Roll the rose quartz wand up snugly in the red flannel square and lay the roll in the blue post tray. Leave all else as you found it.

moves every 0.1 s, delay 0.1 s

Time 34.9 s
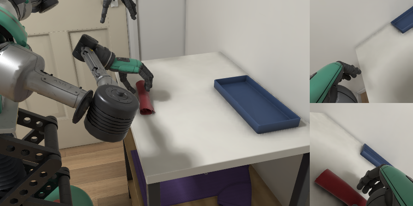C531 R484612469529596505594471518030t515524624i521570625m504569625r487570622l472572609e474582380 L465569525500600500405500468096t515512623i521394624m504394625r488393622l472396602e383558568

R501499500500501501500t500494500i500506500m500506500r500506500l500506500
R502499500499501504500t500489500i500511500m500512500r500512500l501509500
R504498501499502506500t500488500i500511500m500512500r500512500l500511500
R505497501499502507500
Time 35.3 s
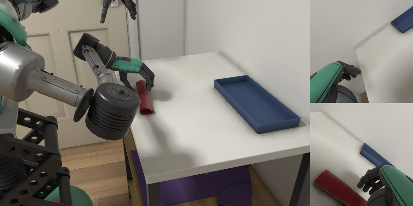C531 R484612469525597504595475517046t515517624i521578625m504578625r487578622l473579609e474581381 L465569525500600500405500468096t515512623i521394624m504394625r488393622l472396602e383558568

R506497501498502507500l500504500
R505497501498502508500
R504498501499502507500
R503500500500501505500
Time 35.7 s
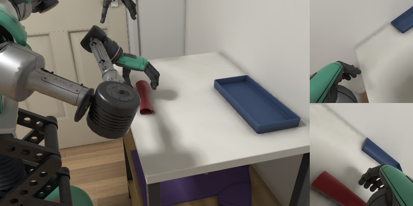C531 R486611469513599502598487514056t515511624i521582625m504583625r487583622l472585609e475581382 L465569525500600500405500468096t515512623i521394624m504394625r488393622l472396602e383558568

R502501500500501503500
R501501500
hold
hold
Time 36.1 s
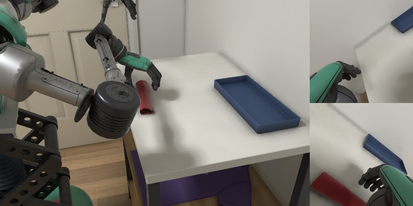C531 R487611469510599502599490513056t515511624i521582625m504583625r487583622l473585609e475581382 L465569525500600500405500468096t515512623i521394624m504394625r488393622l472396602e383558568

hold
R501506500499500502500
R502512500499500504500
R502514500
R502513500500500502500
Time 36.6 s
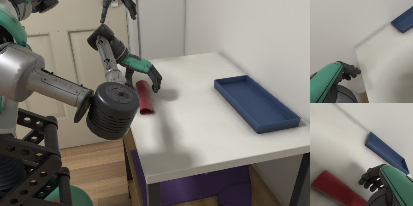C531 R487615469507600501599493513056t515511624i521582625m504583625r487583622l473585609e474583381 L465569525500600500405500468096t515512623i521394624m504394625r488393622l472396602e383558568

R501512500
R500510500
R499506500
hold
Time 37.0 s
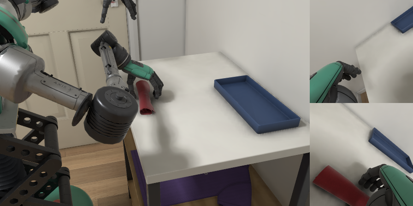C531 R487619469505600501599495513056t515511624i521582625m504583625r487583622l473585609e473584381 L464569525500600500405500468096t515512623i521394624m504394625r488393622l472396602e383558568

hold
hold
R500501499t500506500i500495500m500495500r500495500l500495500
hold
Ri500495500m500495500r500495500l500495500
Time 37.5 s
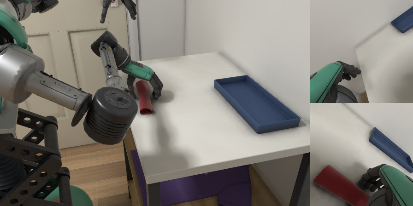C531 R487619469505600501599495513049t515514624i521578625m504578625r487579622l472580609e473584381 L464569525500600500405500468096t515512623i521394624m504394625r488393622l472396602e383558568

Rt500505500i500495500m500495500r500495500l500495500
Ri500495500m500495500r500495500l500495500
Rt500504500i500495500m500495500r500494500l500495500
Rt500505500i500495500m500495500r500494500l500495500
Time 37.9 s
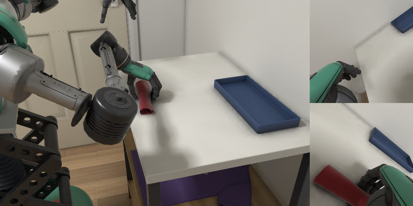C531 R487619469505600501599495513042t515516625i521572625m504573625r487573622l472575609e473584381 L464569525500600500405500468096t515512623i521394624m504394625r488393622l472396602e383558568

Rt500505500i500495500m500495500r500494500l500495500
Rt500505500i500495500m500495500r500494500l500495500
Rt500506500i500495500m500495500r500494500l500495500
Rt500506500i500495500m500495500r500494500l500495500
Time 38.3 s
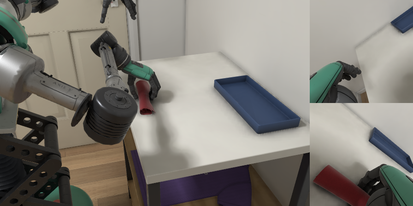C531 R487619469505600501599495513031t515520625i521566625m504566625r487564622l472567609e473584381 L464569525500600500405500468096t515512623i521394624m504394625r488393622l472396602e383558568

Rt500507500i500495500m500495500r500494500l500495500
Rt500507500i500495500m500495500r500494500l500495500
R500502500t500508499i500494500m500495500r500494500l500495500
Rt500504499i500493499m500495500r500493499l500495500
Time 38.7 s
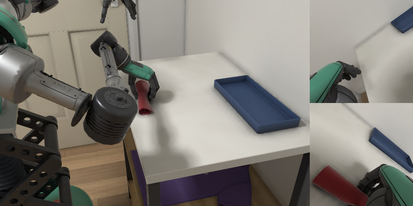C531 R487619469505600501599495513025t515521625i521562626m504561626r487559623l472561609e473584381 L464569525500600500405500468096t515512623i521394624m504394625r488393622l472396602e383558568

Ri500492499m500494499r500492499l500495500
Rt500505499i500497499m500494499r501492499l500495500
Rt500505499m500493499r501492499l500495500
Rr501491498l501495500
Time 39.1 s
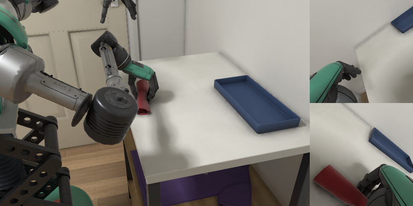C531 R488619469505600501599495513025t516519625i521561626m504557627r487553623l472554609e473584381 L465569525500600500405500468096t515512623i521394624m504394625r488393622l472396602e383558568

Ri499497499m500498499r500495498l501496500
R499500500t500511498i499494498m500497498r501499498l501500500
R499496500t500517497i499491497m500496497l500501500
R500486500t500520496i500489497m500495497e504492502
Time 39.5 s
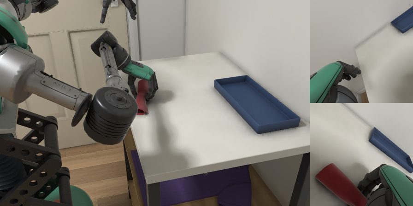C531 R487618469505600500599495513024t516520625i521561626m504557626r487553622l473553609e473584381 L465569525500600500405500468096t515512623i521394624m504394625r488393622l472396602e383558568

R501475500t500520496r500497499
R505467500r500497499
R510465499500499500500t500520496m501494498
R526474496500498499500
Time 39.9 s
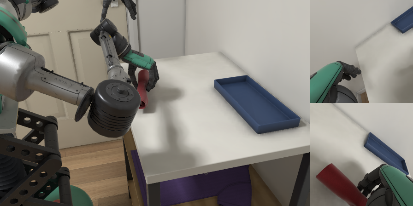C531 R491605469505600501599495514024t516520625i522560626m504557626r487553622l473553609e476579382 L464569525500600500405500468096t515512623i521394624m504394625r488393622l472396602e383558568

R542487493500497498500t500521496l500499500
R551495492501496498500i499489496m500493497e501488482
R553498492501496498500i499488496e500489483
R554499492501496498500t500521495m500492497l500499500e500492487
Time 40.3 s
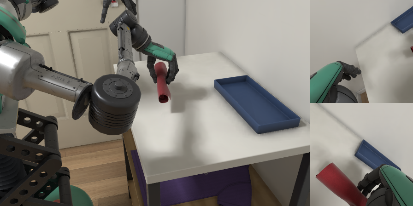C531 R513603465508600501598492519024t516520625i521560626m504557626r487553622l472552609e476574375 L465569525500600500405500468096t515512623i521394624m504394625r488393622l472396602e383557568

R553500492501496498500t500522495e500494491
R554499492501496497500
R554498492501496497500
R553499491501496498500
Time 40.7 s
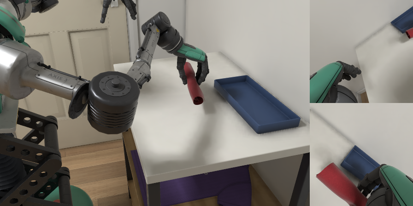C531 R533603462510600502596490525024t516520625i521560626m504557626r487553622l472552609e476572373 L465569525500600500405500468096t515512623i521394624m504394625r488393622l472396602e383557568

R553500492501496497500i499488496
R554500492501497497500
R554499492501497497500e505492514
R554499492501496497500
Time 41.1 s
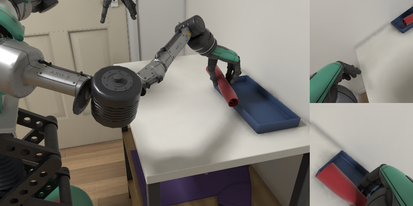C531 R556603458512599504595488530024t516520625i521560626m504557626r487553622l472552609e478570378 L465569525500600500405500468096t515512623i521394624m504394625r488393622l472396602e383558568

R552499492501496497500
R542504494501497498500
R528509496501498498500
R514508498500499498500
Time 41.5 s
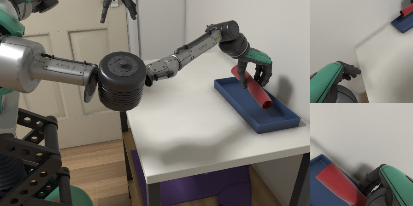C531 R575605455514599506593485534024t516520625i521560626m504557626r487553622l472552609e480567388 L465569525500600500405500468096t515512623i521394624m504394625r488393622l472396602e383558568

R505503500
hold
hold
hold
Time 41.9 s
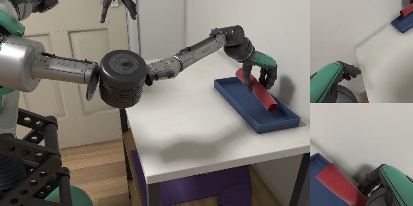C531 R575605455515599505593484534024t516520625i521560626m504557626r487553622l472552609e480567389 L465569525500600500405500468096t515512623i521394624m504394625r488393622l472396602e383558568

hold
R498508499499500502500
R496517499499500504500
R495521499499500505500
R496520499498500504500
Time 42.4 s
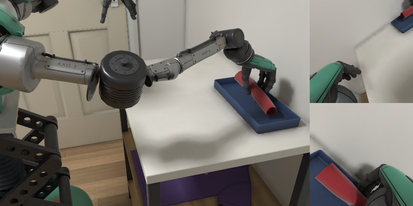C531 R574610455511599504593488535024t516520625i521560626m504557626r487553622l472552609e479569390 L465569525500600500405500468096t515512623i521394624m504394625r488393622l472396602e383558568

R497516499
R499512500t499513498i500495498m500496498l500501500
R499506500t500518497i500492498m500495498
Rt500524495i499490497m501494497
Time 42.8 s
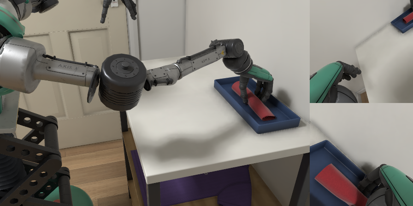C531 R573617454508600503593491535024t516520625i521560626m503557626r487553622l472552609e479571392 L465569525500600500405500468096t515512623i521394624m504394625r488393622l472396602e383558568

hold
Ri499489496m501493497
Rm500493497
Rt499517497i500495498m500499499r500503499l499506501
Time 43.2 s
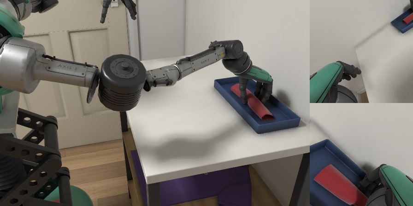C531 R573617454508600503593491535023t517521625i521561626m504558626r487554622l472552609e479571391 L465569525500600500405500468096t515512623i521394624m504394625r488393622l472396602e383558568

Rt499505498i500507499m500510499r500512500l499513501
Rt498497499i500514499m500513499r501517500l499522500
Rt499494499i500514499m500516499r501518499l501518499
Rr501510499l501511499
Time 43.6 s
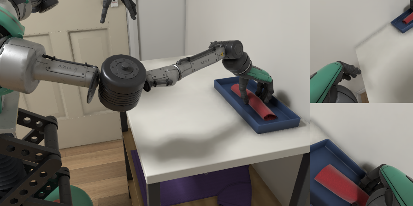C531 R573617454508600503593491535037t515520624i521573625m504571625r488571622l471573610e479571391 L465569525500600500405500468096t515512623i521394624m504394625r488393622l472396602e383558568

Rt500496500i500503500m500505500r500506500l501506499
hold
Rt500500501
R499499500
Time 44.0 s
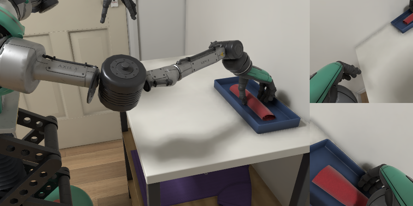C531 R573617454508600503593491535045t515517624i521577625m504576625r488577622l472579609e479571391 L465569525500600500405500468096t515512623i521394624m504394625r488393622l472396602e383558568

R498499499t500501500
R498499499
hold
R498498500
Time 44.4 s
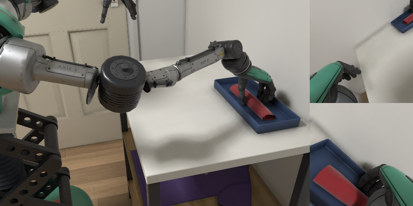C531 R572617454508600503593491535044t515518624i521577625m504576625r488577622l472579609e479571391 L465569525500600500405500468096t515512623i521394624m504394625r488393622l472396602e383558568

R498497499
R498495499
R499492499
R500483500
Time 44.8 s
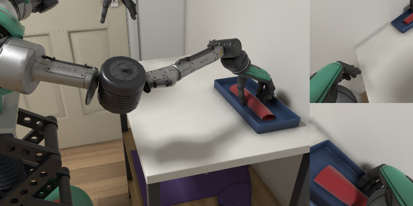C531 R572614454508600503593491535044t515518624i521577625m504576625r488577622l472579609e479571389 L465569525500600500405500468096t515512623i521394624m504394625r488393622l472396602e383558568

R499473500e503487496
R495465499
R490461497
R478464494
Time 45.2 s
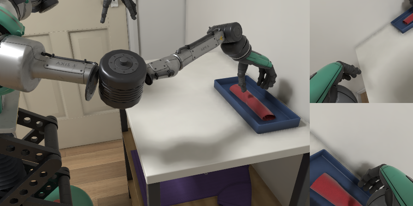C531 R570601453509600503593491535044t515518624i521577625m504576625r488577622l472579609e480566386 L465569525500600500405500468096t515512623i521394624m504394625r488393622l472396602e383557568

R467469492
R459474489
R457477489e494496466
R464482491e494495474
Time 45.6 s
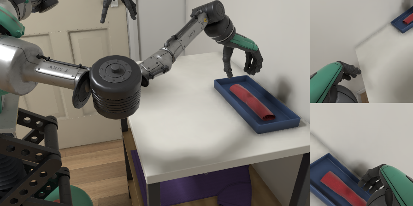C531 R554589450510599503593490534044t515518624i521577625m504576625r488577622l472579609e478564371 L465569525500600500405500468096t515512623i521394624m504394625r488393622l472396602e383558568

R473487493e496496483
R485493496
R495499499
hold
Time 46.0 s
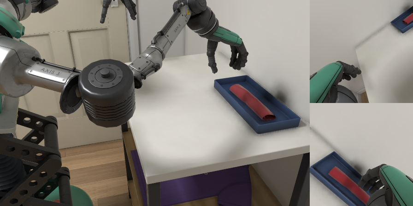C531 R546586448509600503593490534044t515518624i521577625m504576625r488577622l472579609e476563366 L465569525500600500405500468096t515512623i521394624m504394625r488393622l472396602e383558568

hold
hold
hold
hold
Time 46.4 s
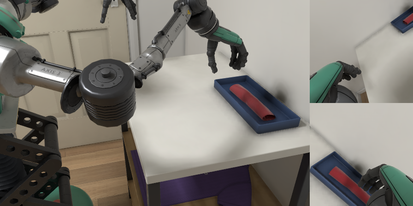C531 R546586448509600503593491535044t515518624i521577625m504576625r488577622l472579609e476563367 L465569525500600500405500468096t515512623i521394624m504394625r488393622l472396602e383558568

hold
hold
hold
hold
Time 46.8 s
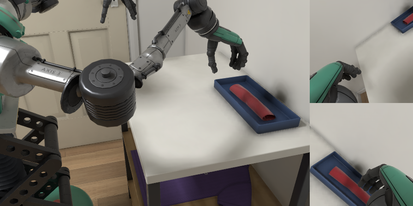C531 R546586448509600503593491535044t515518624i521577625m504576625r488577622l472579609e476563367 L465569525500600500405500468096t515512623i521394624m504394625r488393622l472396602e383558568

done
